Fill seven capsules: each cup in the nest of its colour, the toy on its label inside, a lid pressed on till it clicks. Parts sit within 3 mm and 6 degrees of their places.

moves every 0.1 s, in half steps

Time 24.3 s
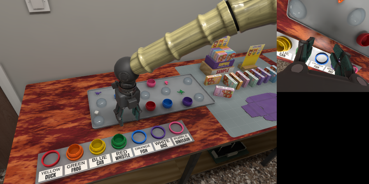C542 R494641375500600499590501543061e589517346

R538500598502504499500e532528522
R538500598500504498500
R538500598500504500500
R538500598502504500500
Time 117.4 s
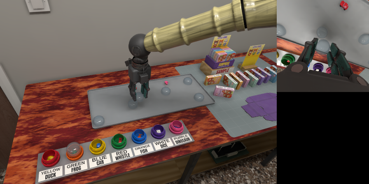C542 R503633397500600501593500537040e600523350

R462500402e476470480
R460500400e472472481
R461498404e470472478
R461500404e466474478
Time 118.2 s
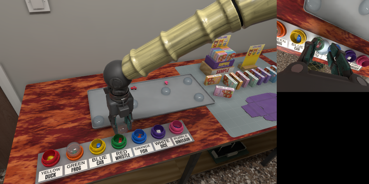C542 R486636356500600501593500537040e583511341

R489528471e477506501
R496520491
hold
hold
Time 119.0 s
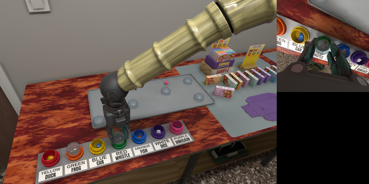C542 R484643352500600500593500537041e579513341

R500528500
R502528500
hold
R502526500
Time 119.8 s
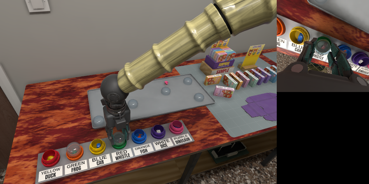C542 R484644352500600500593500537044e578513341

R500478500
hold
hold
hold
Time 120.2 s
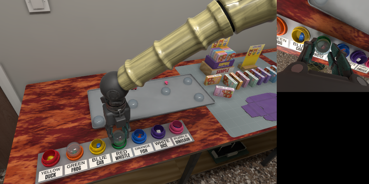C542 R484641352500600500593500537044e580512341

hold
hold
R500510500
R498520500
R498518500
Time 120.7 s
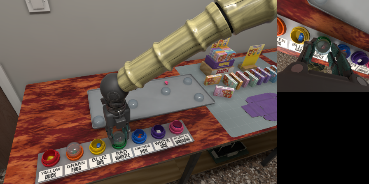C542 R484644352500600500593500537044e578513341

R500508500500500500517
hold
hold
R500500500
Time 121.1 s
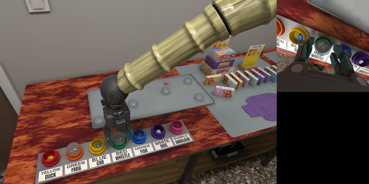C542 R484645352500600500593500537061e578514342

hold
hold
hold
R510472511
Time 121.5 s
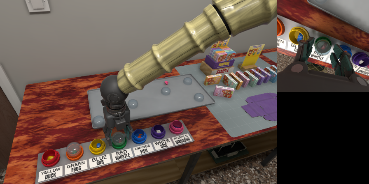C542 R484644352500600500593500537061e578514342

R523448526e548486497
R546456550e566496508
R563480573e570508515
R569494582e572516517
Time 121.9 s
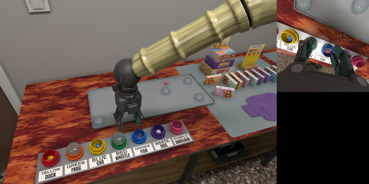C542 R495636365499600500593501537061e591512343

R571498581e568520518
R572500579e564520515
R569500580e561520513
R571502581e557522512
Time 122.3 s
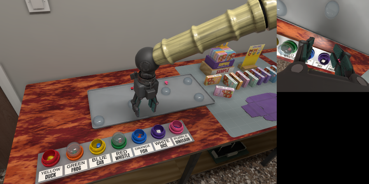C542 R511636382499600500593501537061e606517346

R569500580e555522511
R571500581e553524511
R571500583e549526510
R571500583e546526507
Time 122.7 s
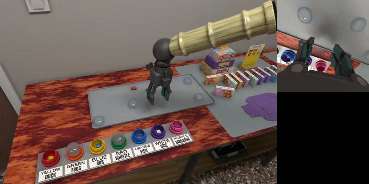C542 R527636400499600500593501537061e619523348

R569500580e541526508
R569500580e537526509
R569500580e533526508
R569498580e531528507
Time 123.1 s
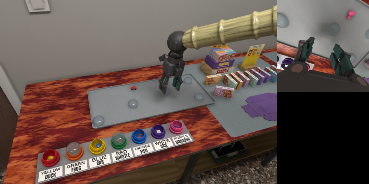C542 R543637418499600500593501537061e628529350

R569498580e527528508
R569500580e522528509
R569500580e518530510
R571498583e513532513
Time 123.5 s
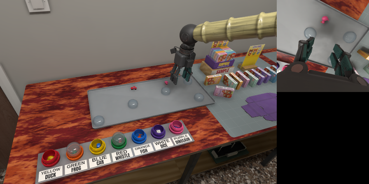C542 R559636436499600500593501537061e634536352

R571502581500500498500e509534514
R568508578e505536515
R563516573e500538516
R545526554e496534516
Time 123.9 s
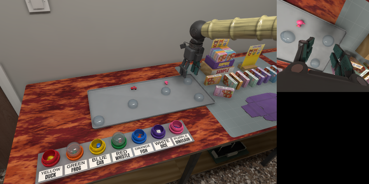C542 R574639452500600499593501537061e635544355

R526530531e497526512
R509520513
hold
hold
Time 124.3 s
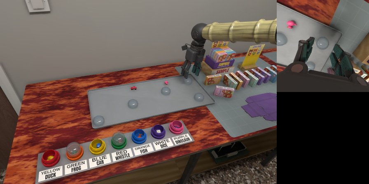C542 R577643455500600500593500537061e635548357

hold
R498524500
R498548500
R498548500
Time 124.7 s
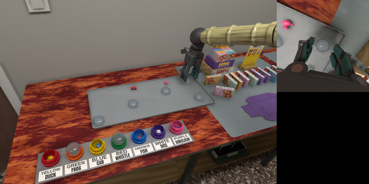C542 R576649455500600500593500537061e634550358

R498528500
R499510498
hold
R500500500
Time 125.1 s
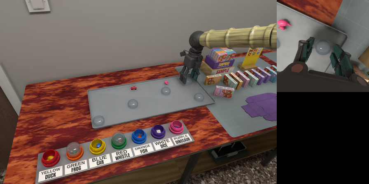C542 R576652455500600500593500537061e633551359

R500500500500500500477
hold
hold
hold
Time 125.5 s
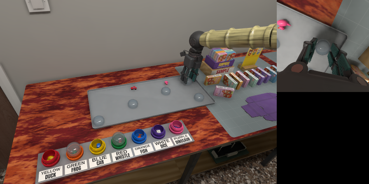C542 R576652455500600500593500537044e633551359

hold
hold
hold
R500464498500500500491e508488494
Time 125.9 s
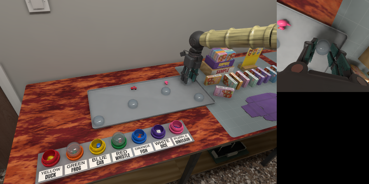C542 R576652455500600500593500537043e633551359

R498428493e512470484
R489416469e518452476
R477426441e526444469
R470452421500500500504e531448466
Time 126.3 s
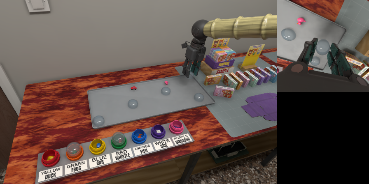C542 R573635447500600501593500537041e638542354

R467478408e528456468
R464494401e525462471
R463498398498500500500e521466474
R463500397e516468475
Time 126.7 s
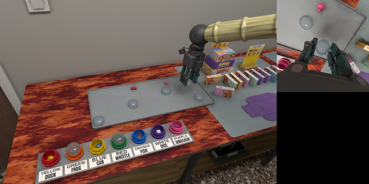C542 R565634425500600501593500537042e643533347

R465500397e514470475
R465500399e509470478
R463500398e505470479
R461500398e500470482
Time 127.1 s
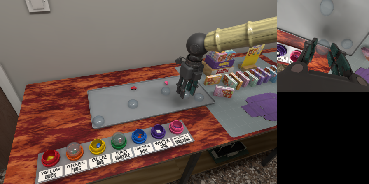C542 R557634403500600501593500537042e646525341

R463500398e496472481
R464500401e492472482
R465504399e489474485
R464510403e484476490
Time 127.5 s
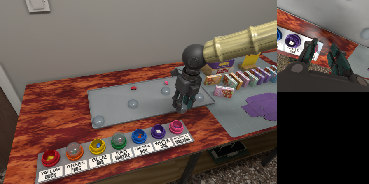C542 R549634381500600501593500537042e644519337

R468520412e476482496
R478530439e479492503
R489532469
R495522488
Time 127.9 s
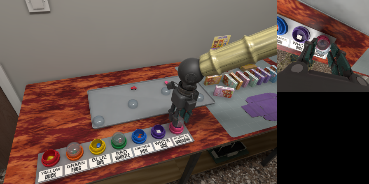C542 R545640370500600500593500537042e639516337

hold
hold
hold
R500512500
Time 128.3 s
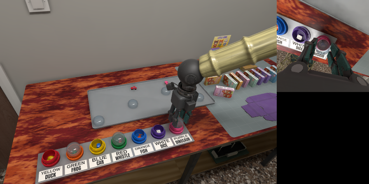C542 R544641370500600500593500537042e639516338

R500524500
R500530500
R500528500
R500528500
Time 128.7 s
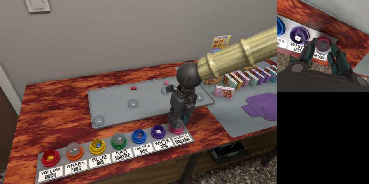C542 R544643370501600501593498537043e636516339

R500528500498500501490
hold
R500528498
Re515524514
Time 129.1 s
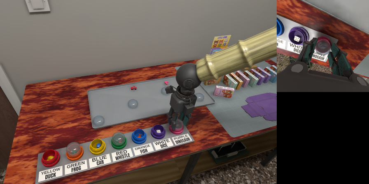C542 R544645370501600501593499537046e635517339

hold
hold
hold
R500498498
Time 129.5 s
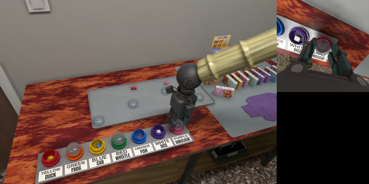C542 R544645370500600501593499537046e637518339

R500482500
R500480500
hold
hold
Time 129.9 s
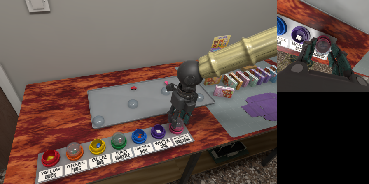C542 R544642370500600500593500537046e638517338

hold
hold
hold
R498508500
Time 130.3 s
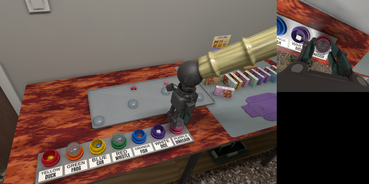C542 R544642370500600500593500537046e638517338

R498518500
R500516500
R500508500500500500514
hold
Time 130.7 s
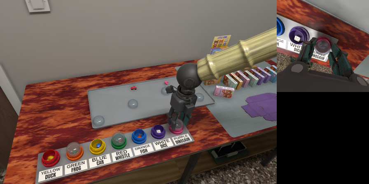C542 R544645370500600500593500537056e637517339

hold
hold
hold
hold
hold
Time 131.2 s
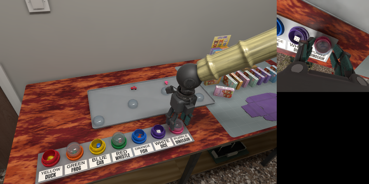C542 R544645370500600500593500537060e637517339

R508472510e523498491
R519448525e540496481
R538456548e547506483
R553480570e549520493
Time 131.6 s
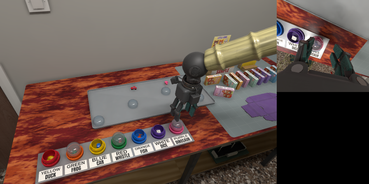C542 R550637378500600500593500537061e643518336

R561494587e545528501
R563500587e541530502
R562500583e534528502
R560500582e528526505
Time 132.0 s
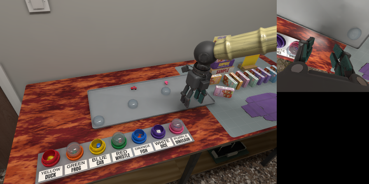C542 R565636396500600499593501537061e653524337

R562502585e523528506
R562502585e519528507
R560508582e516528510
R556516575e509530514
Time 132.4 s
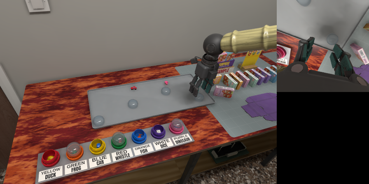C542 R579638415500600499593501537061e658531338

R540528555
R521532532
R507520512
hold
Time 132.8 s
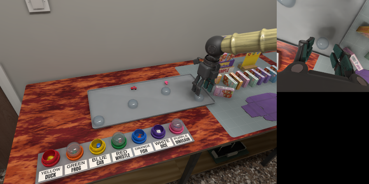C542 R584643421500600500593500537061e658536341

hold
hold
R498524500
R498546500
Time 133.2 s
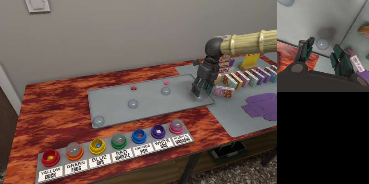C542 R583646421500600500593500537060e657536341

R500546500
R500530500e500516508
R499512498
hold
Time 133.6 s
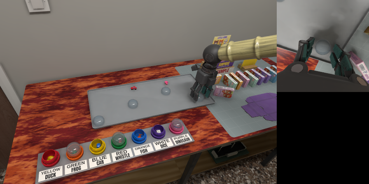C542 R584652421500600500593500537061e656539344

R500500500
R500500500500500500477
hold
hold
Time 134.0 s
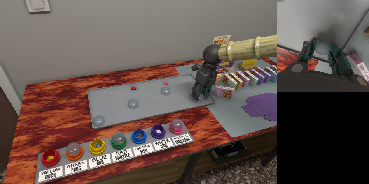C542 R584652421500600500593500537046e656539344

hold
hold
hold
hold
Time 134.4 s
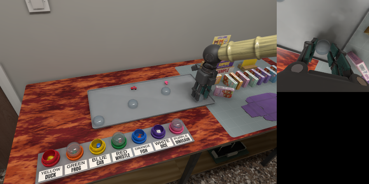C542 R584652421500600500593500537042e656539344

R498462500500500500492
R495426495
R475410475e506462475
R455422454500500500504e499462477
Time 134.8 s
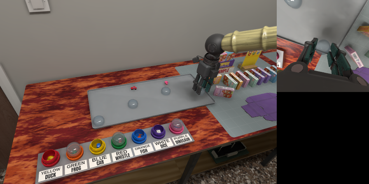C542 R580637417500600501593500537041e658534340

R436452439e485460484
R425478426e473464493
R420492421e466468498
R420498421e463472499
